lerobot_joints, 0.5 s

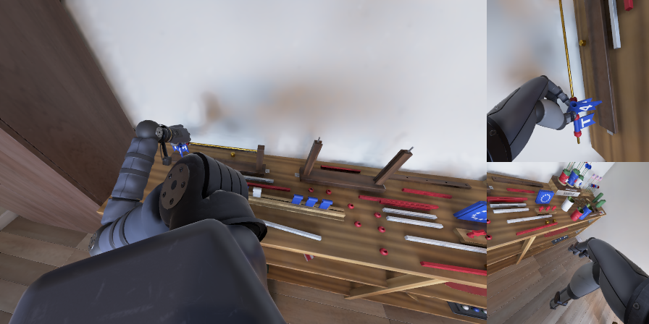R joints 72 48 -49 121 -121 102 -124, 511 -201 1177, 0 0 -100, 100 0 0, 96, tips 15 -12 123, 21 106 124, 4 106 125, -13 107 122, -28 104 102. L joints -49 12 93 114 59 -67 -65, 1 708 1020, -24 62 -75, -97 -24 11, 3, tips 15 -35 124, 16 -61 126, 6 -44 66, -10 -42 58, -22 -41 53. Torso joints 776. Base. Head 70 46. Camera 78 76 1488, 24 65 -72, 94 -34 0
{"right_j1.pos": 72.1, "right_j2.pos": 48.1, "right_j3.pos": -48.8, "right_j4.pos": 121.1, "right_j5.pos": -121.4, "right_j6.pos": 102.4, "right_j7.pos": -123.5, "right_grip.pos": 100, "right_thumb_x.pos": 15.0, "right_thumb_y.pos": -12.0, "right_thumb_z.pos": 123.1, "right_index_x.pos": 21.1, "right_index_y.pos": 105.6, "right_index_z.pos": 124.2, "right_middle_x.pos": 4.0, "right_middle_y.pos": 106.3, "right_middle_z.pos": 125.3, "right_ring_x.pos": -12.5, "right_ring_y.pos": 106.7, "right_ring_z.pos": 121.6, "right_little_x.pos": -28.1, "right_little_y.pos": 104.4, "right_little_z.pos": 102.2, "left_j1.pos": -49.0, "left_j2.pos": 12.0, "left_j3.pos": 92.9, "left_j4.pos": 114.1, "left_j5.pos": 59.1, "left_j6.pos": -66.8, "left_j7.pos": -65.3, "left_grip.pos": 3, "left_thumb_x.pos": 14.9, "left_thumb_y.pos": -34.7, "left_thumb_z.pos": 124.5, "left_index_x.pos": 15.6, "left_index_y.pos": -61.3, "left_index_z.pos": 125.6, "left_middle_x.pos": 6.4, "left_middle_y.pos": -43.9, "left_middle_z.pos": 65.8, "left_ring_x.pos": -10.4, "left_ring_y.pos": -41.8, "left_ring_z.pos": 58.3, "left_little_x.pos": -21.7, "left_little_y.pos": -41.0, "left_little_z.pos": 52.9, "t1.pos": 775.5, "forward.pos": 0.0, "left.pos": 0.0, "turn_left.pos": 0.0, "pan.pos": 70.0, "tilt.pos": 45.9}

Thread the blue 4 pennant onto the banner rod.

{"right_j1.pos": 72.0, "right_j2.pos": 48.1, "right_j3.pos": -48.8, "right_j4.pos": 121.1, "right_j5.pos": -121.4, "right_j6.pos": 102.3, "right_j7.pos": -123.5, "right_grip.pos": 100, "right_thumb_x.pos": 14.9, "right_thumb_y.pos": -12.0, "right_thumb_z.pos": 123.1, "right_index_x.pos": 21.1, "right_index_y.pos": 105.6, "right_index_z.pos": 124.3, "right_middle_x.pos": 3.9, "right_middle_y.pos": 106.3, "right_middle_z.pos": 125.3, "right_ring_x.pos": -12.6, "right_ring_y.pos": 106.7, "right_ring_z.pos": 121.6, "right_little_x.pos": -28.2, "right_little_y.pos": 104.3, "right_little_z.pos": 102.2, "left_j1.pos": -42.8, "left_j2.pos": 21.6, "left_j3.pos": 96.5, "left_j4.pos": 96.3, "left_j5.pos": 34.0, "left_j6.pos": -64.4, "left_j7.pos": -44.9, "left_grip.pos": 0, "left_thumb_x.pos": 15.7, "left_thumb_y.pos": -42.0, "left_thumb_z.pos": 122.5, "left_index_x.pos": 16.4, "left_index_y.pos": -54.9, "left_index_z.pos": 124.2, "left_middle_x.pos": 6.3, "left_middle_y.pos": -43.9, "left_middle_z.pos": 66.5, "left_ring_x.pos": -10.5, "left_ring_y.pos": -41.3, "left_ring_z.pos": 58.2, "left_little_x.pos": -21.2, "left_little_y.pos": -40.9, "left_little_z.pos": 52.7, "t1.pos": 775.6, "forward.pos": 0.0, "left.pos": 0.0, "turn_left.pos": 0.0, "pan.pos": 69.9, "tilt.pos": 45.8}
